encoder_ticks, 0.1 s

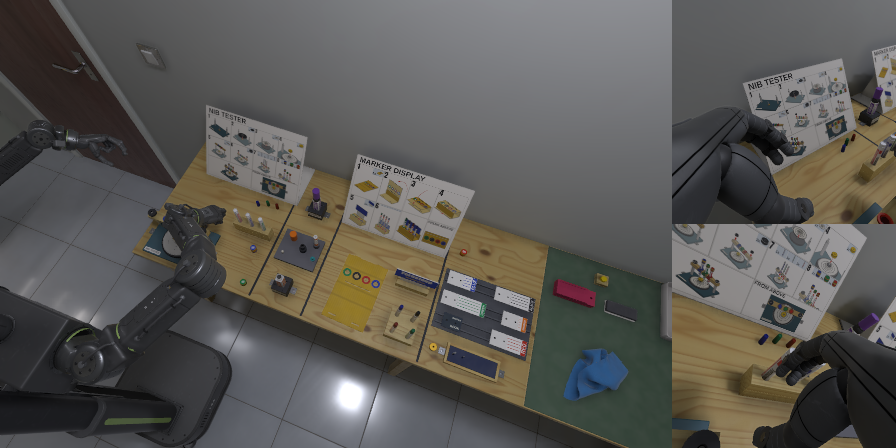R joints 108 33 -126 102 61 -61 108, 581 -157 173, 1 11 -99, 90 -44 -4, 48, tips 12 9 104, 20 69 105, 6 70 105, -8 34 55, -18 33 50. L joints 85 49 -70 83 106 -57 28, 611 155 351, -17 -62 -76, -97 26 0, 41, tips 13 -13 105, 20 -66 106, 5 -66 105, -9 -34 55, -18 -32 50. Torso joints 755. Base. Camera 165 -775 1382, 41 16 -90, 36 -93 0
3281,2426,614,3205,2745,1348,3281,48,12,9,104,20,69,105,6,70,105,-8,34,55,-18,33,50,3013,2608,1251,2992,3256,1398,2362,41,13,-13,105,20,-66,106,5,-66,105,-9,-34,55,-18,-32,50,755,0,0,2048

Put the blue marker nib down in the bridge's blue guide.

3269,2517,623,3147,2772,1506,3056,48,12,9,104,20,70,105,6,70,105,-9,33,55,-18,33,50,3013,2608,1251,2992,3256,1399,2362,41,13,-12,105,21,-66,106,5,-66,105,-9,-34,55,-18,-32,50,755,0,0,2048
